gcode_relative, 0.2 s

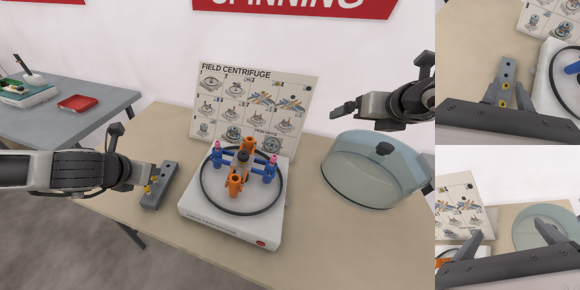R 483 -372 237, 70 -14 -70, -21 -98 0, 110. L 426 178 111, 61 -16 -78, -25 -97 0, 34. Base. Head -1 44. Camera 123 -2 491, 72 -2 -69, -2 -100 0

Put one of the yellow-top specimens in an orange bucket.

T2 G91 G1 X4.5 Y-1.3 Z-17.6
